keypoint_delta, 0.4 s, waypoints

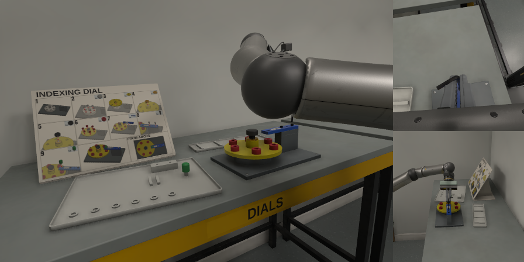R 313 74 737, 62 75 24, 37 -1 -93, 4. Camera 260, -1 22 98, 100 6 0

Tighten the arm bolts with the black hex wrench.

R498510500504498496501498505
